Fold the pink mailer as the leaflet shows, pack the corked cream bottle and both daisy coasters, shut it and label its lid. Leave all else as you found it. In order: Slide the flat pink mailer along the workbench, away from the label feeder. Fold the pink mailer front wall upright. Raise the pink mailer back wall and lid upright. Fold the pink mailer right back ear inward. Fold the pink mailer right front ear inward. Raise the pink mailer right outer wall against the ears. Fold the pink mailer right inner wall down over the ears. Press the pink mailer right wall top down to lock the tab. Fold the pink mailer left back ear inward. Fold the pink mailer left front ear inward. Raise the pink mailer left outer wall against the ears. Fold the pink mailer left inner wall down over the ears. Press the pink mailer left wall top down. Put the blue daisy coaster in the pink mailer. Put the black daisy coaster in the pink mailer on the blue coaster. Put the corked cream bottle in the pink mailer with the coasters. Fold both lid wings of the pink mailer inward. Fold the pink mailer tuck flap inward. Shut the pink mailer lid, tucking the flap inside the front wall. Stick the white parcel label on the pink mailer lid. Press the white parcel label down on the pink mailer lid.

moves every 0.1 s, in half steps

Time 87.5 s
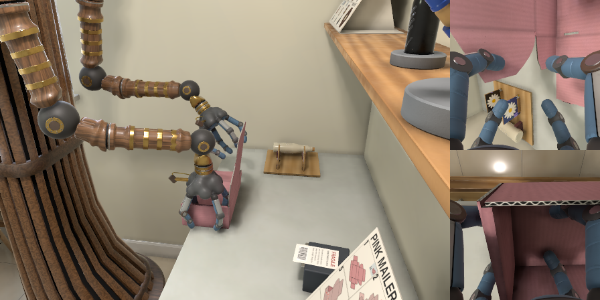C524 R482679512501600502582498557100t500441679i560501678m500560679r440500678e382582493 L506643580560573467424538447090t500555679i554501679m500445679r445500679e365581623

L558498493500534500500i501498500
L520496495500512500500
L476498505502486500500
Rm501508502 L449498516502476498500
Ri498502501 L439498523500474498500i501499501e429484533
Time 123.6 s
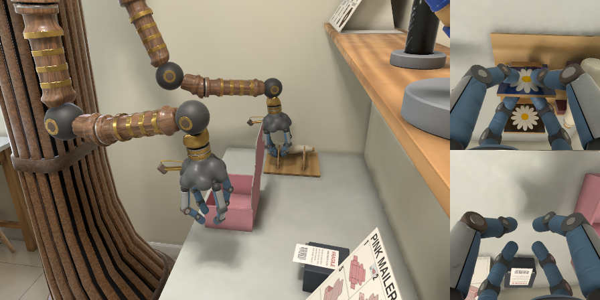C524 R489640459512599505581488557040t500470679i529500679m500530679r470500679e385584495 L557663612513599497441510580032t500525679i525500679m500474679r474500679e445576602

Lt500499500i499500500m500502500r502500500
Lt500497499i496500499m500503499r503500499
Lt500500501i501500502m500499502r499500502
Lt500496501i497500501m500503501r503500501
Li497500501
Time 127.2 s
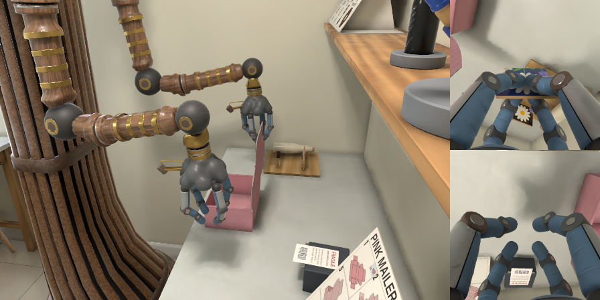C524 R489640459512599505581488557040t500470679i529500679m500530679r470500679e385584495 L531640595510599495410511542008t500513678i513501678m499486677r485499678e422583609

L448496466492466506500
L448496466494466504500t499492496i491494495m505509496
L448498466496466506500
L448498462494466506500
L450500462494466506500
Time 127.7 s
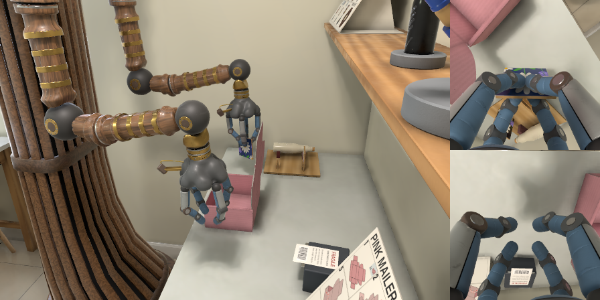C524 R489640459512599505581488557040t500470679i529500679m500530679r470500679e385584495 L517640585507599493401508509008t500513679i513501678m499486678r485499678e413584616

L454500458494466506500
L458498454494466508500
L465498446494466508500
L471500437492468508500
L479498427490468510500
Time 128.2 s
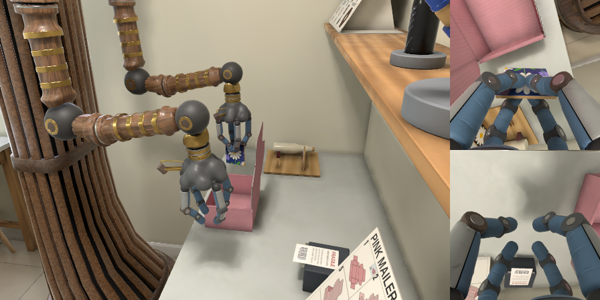C524 R489640459512599505581488557040t500470679i529500679m500530679r470500679e385584495 L508640572504599490402501479008t500513679i513501678m499486678r485499678e410584618

L484498417489468513500t499492496m506509495
L490498410489470513500t499492496
L494500406489470513500t499492496
L496508406486472511500t499492495
L496520406484476511500
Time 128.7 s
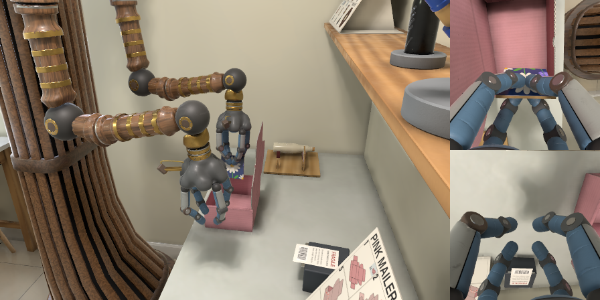C524 R489640459512599505581488557040t500470679i529500679m500530679r470500679e385584495 L505641543496598478415485450008t500513679i513501678m499486678r486499678e416583609

L496540414484484507500
L498558422484492505500
L499570430482498503500
L499570438484500501500e511494473
L498564460488500499500t499492496i491493495m507509495r510507495e507496478
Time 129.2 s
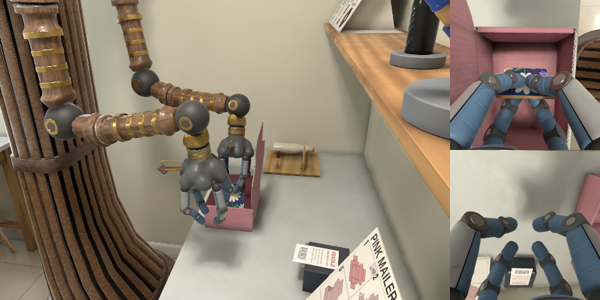C524 R489640459512599505581488557040t500470679i529500679m500530679r470500679e385584495 L505657523493594466419475448008t500513678i513501678m499486678r486499678e421582601

L499554480t499492496
L500540498t499492496
L498526504498500498500t499494496i493496496m504507496r507504496
L498512504t500498499i497498499m502502499r502502499
Lt500501500i501500500m500499500r499500500
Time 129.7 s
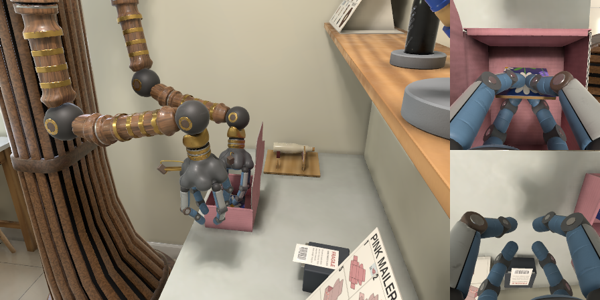C524 R489640459512599505581488557040t500470679i529500679m500530679r470500679e385584495 L505667520493593463419473448009t500513678i513501678m499485678r485498678e422582599

Lt500501500m500499500r499501500
Lt500502500i502500500m501498500r498501500
Lt500503500i503499500m501498500r498501500
Lt500507500i507499500m501494500r494501500
Lt500514500i513499500m501487500r486502500
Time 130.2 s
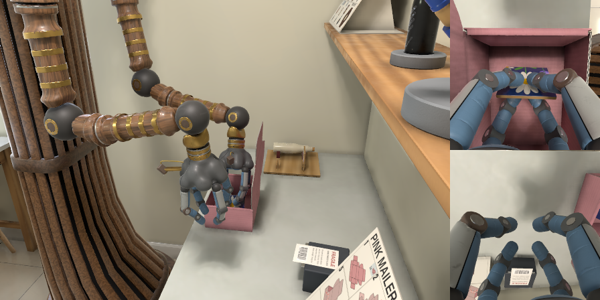C524 R489640459512599505581488557040t500470679i529500679m500530679r470500679e385584495 L505667520493593463418474449019t500519679i518501678m499481678r481499678e422582599

Lt500515500i515499500m501485500r484501500
Lm500489501r488501501
Lm500494501r495500501
hold
hold
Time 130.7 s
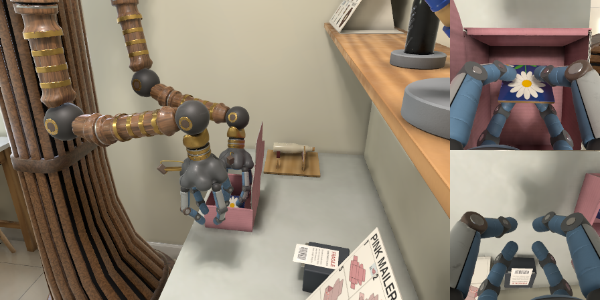C524 R489640459512599505581488557040t500470679i529500679m500530679r470500679e385584495 L505667520493593463418474449045t500532679i531500678m500468679r468499679e422582599

hold
hold
hold
L500498502
hold
hold
L498498502
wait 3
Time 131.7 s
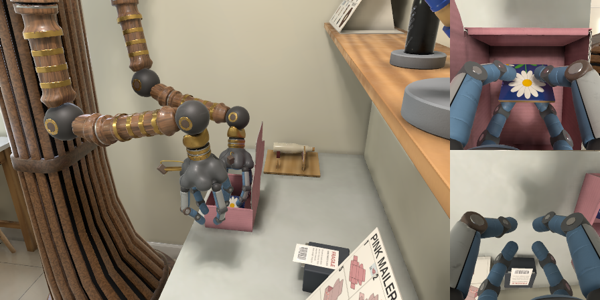C524 R489640459512599505581488557040t500470679i529500679m500530679r470500679e385584495 L505667520493593463418474449045t500532679i532500678m500468679r468499679e422582599

L498500504
L500504508
L501510514
L501516520498500500500
L503520526496500500500
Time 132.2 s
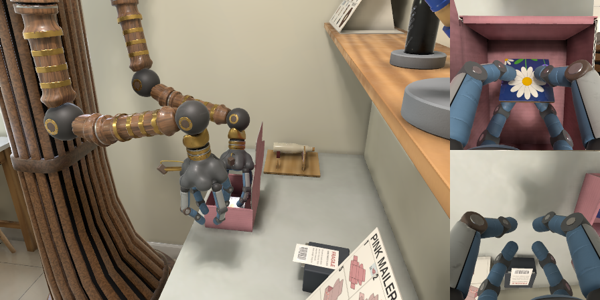C524 R489640459512599505581488557040t500470679i529500679m500530679r470500679e385584495 L506670524493592462418473449045t500532679i532500679m500468679r468499679e422582600

L503520530494500502500
L503520528492500502500
L503520524492500500500
L503518524
L503514524
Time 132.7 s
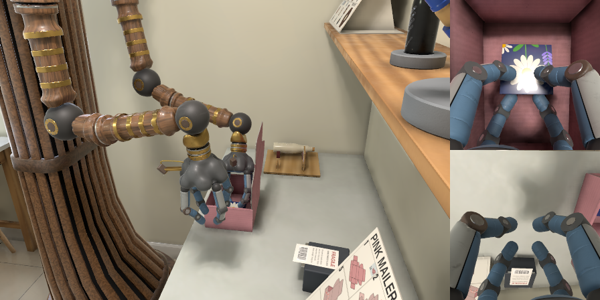C524 R489640459512599505581488557040t500470679i529500679m500530679r470500679e385584495 L507675530492590457419469450045t500532679i532500678m500468679r468499679e422582602

L501510522502500500500
L501506516508500498500
L501500512512500497500
L496480508514500497500r497499500
L496458502512500497500
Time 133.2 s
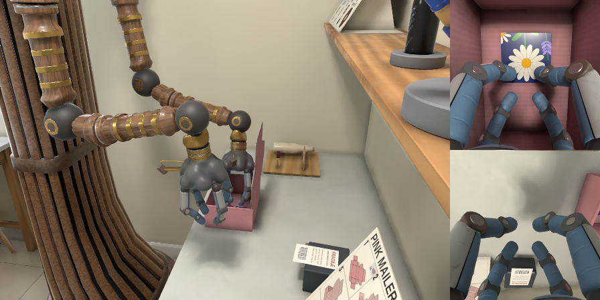C524 R489640459512599505581488557040t500470679i529500679m500530679r470500679e385584495 L507674534494594465418475448045t500532679i532500678m500468679r468500679e421582603

L494438500514500497500r499500500
L492426506518500497500
L491426518518500495500
L490432533518500495500
L488438547516500493500
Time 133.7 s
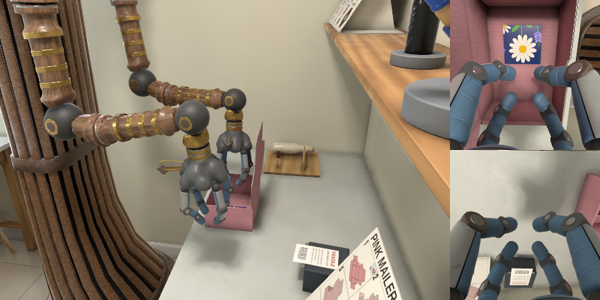C524 R489640459512599505581488557040t500470679i529500679m500530679r470500679e385584495 L506656538498598479418486445045t500532679i532500678m500468679r467500679e417583606

L491448560514502493500
L496468578510512494500
L500484594508522494500
L507492602506528492500
L515492601504532492500
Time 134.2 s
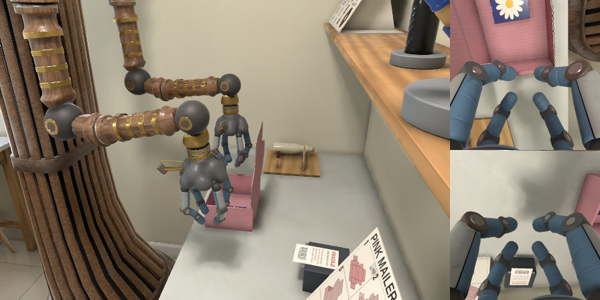C524 R489640459512599505581488557040t500470679i529500679m500530679r470500679e385584495 L506648563504599487408498460045t500532679i532500679m500468679r467500679e410584616

L526492593506538492500
L538494580508542490500
L545496566508544490500
L551498558508544490500
L554500550508544490500
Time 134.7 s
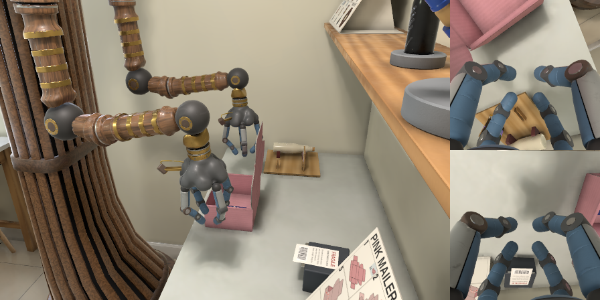C524 R489640459512599505581488557040t500470679i529500679m500530679r470500679e385584495 L517647582508599490400508496045t500532679i532500679m500468679r467500679e411584617

L556500545508544492500
L564498545508544492500
L572498545508542490500
L580500542510540492500
L588502538510540494500e579480444
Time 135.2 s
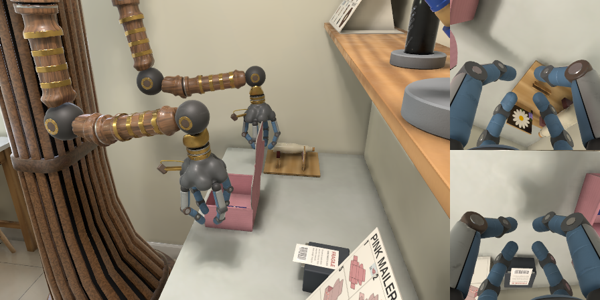C524 R489640459512599505581488557040t500470679i529500679m500530679r470500679e385584495 L539648596512599493410514542045t500532679i532500679m500468679r467500679e425582608

L594502534508536494500
L595502528508532496500
L595500528510530496500
L595500528510530496500
L595502530508528496500
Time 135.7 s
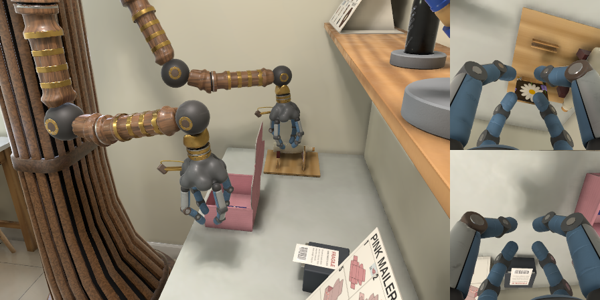C524 R489640459512599505581488557040t500470679i529500679m500530679r470500679e385584495 L566649604512599495428512568045t500532679i532500679m500468679r467500679e451572598

L593500528508528496500
L577498522508524496500
L557498515506518496500
L528498509
hold
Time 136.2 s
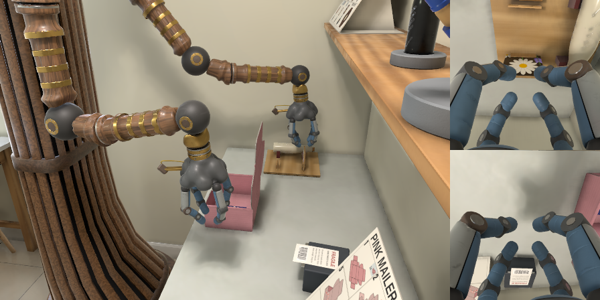C524 R489640459512599505581488557040t500470679i529500679m500530679r470500679e385584495 L583650609513599497441510580045t500532679i532500679m500468679r467500679e471561599

L496498498502500498500
hold
L498502498m500501500
L504514496t500497499i496500498m500505498r505500498
L508528494500502500500t500498500i499500500m500502500r502500500
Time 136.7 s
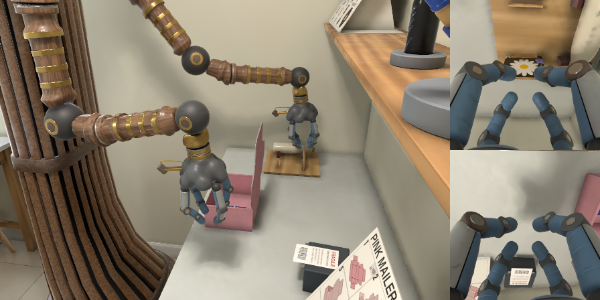C524 R489640459512599505581488557040t500470679i529500679m500530679r470500679e385584495 L583652608514599498441510580042t500531678i530500678m500470678r469500678e471561599

L506532494i499500500m500502500r501500500
L502530498t500497498i496500498m500505498r504500498
L498530500t500496500i497500500m500504500r503500500
L496528500i497500501m500504501r503500501
L496522500
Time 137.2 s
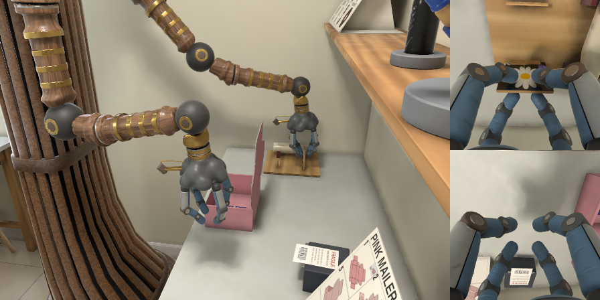C524 R489640459512599505581488557040t500470679i529500679m500530679r470500679e385584495 L584661608513599498441509581034t500527678i528500678m500474678r472500678e475558601

L498514500t500497501i497500501r503500501
L498506500t500498500i498500499m500503499r503500499
Lt500495498i493500497m500508496r508500497
Lt500499500i498500500m500501500r502500500
Lt500498501m500502501r501500501
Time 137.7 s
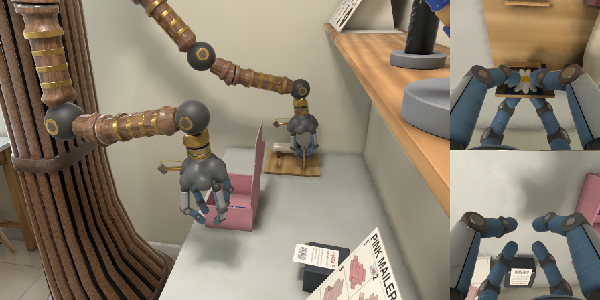C524 R489640459512599505581488557040t500470679i529500679m500530679r470500679e385584495 L584663608514599498441510581025t500523678i523500678m500479678r478500678e476558602

Lt500497502i499500502m500501502r502500502
Lt500495500i496500500m500504500r504500500
Lt500494500i495500500m500506500r506500500
Lt500494500i495500500m500506500r506500500
Lt500495500i495500500m500505500r505500500
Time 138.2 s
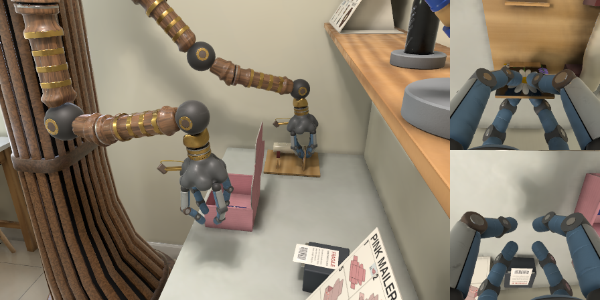C524 R489640459512599505581488557040t500470679i529500679m500530679r470500679e385584495 L584663608514599498441510581014t500516680i519500679m500483680r482500680e476558602

Lt500494500i495500500m500506500r506500500
Lt500499499i495500500m500501499r502500499
Lt500497498i498500499m500504498r503501498
Lt500494496i495499496m501508495r508501495
Lt500491495i491499494m501513493r512501493
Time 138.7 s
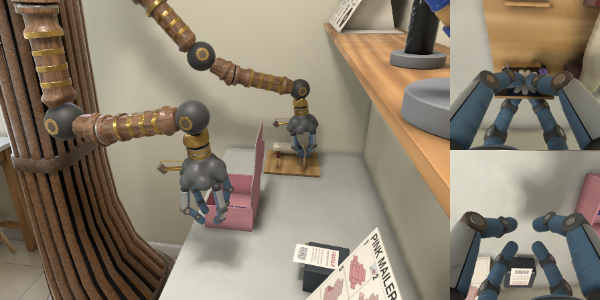C524 R489640459512599505581488557040t500470679i529500679m500530679r470500679e385584495 L584663608514599498441510581010t500515679i516501679m499485680r484499679e476558602

Lt500490495i489499494m501514493r513501493
hold
Li492498496m502512493r512503494
L498494500
L498482500
L496464500
